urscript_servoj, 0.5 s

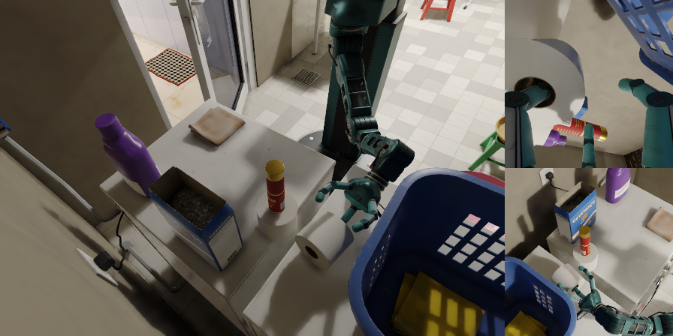R joints -42 61 68 -42 -85 38, 717 324 124, 98 -16 13, -13 2 99, 103, tips 0 -59 152, 52 30 152, -52 30 153. Torso joints 381. Camera 1070 430 782, -43 -44 -79, -63 77 -9
servoj([-0.7356, 1.0570, 1.1821, -0.7283, -1.4901, 0.6629])
rq_move(77)
set_thumb([0.000, -0.059, 0.152])
set_index([0.052, 0.030, 0.152])
set_middle([-0.052, 0.030, 0.153])
set_torso([0.381])

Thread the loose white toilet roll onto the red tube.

servoj([-0.7281, 1.0766, 1.1529, -0.6956, -1.5187, 0.6610])
rq_move(98)
set_thumb([0.000, -0.055, 0.152])
set_index([0.046, 0.026, 0.152])
set_middle([-0.045, 0.027, 0.153])
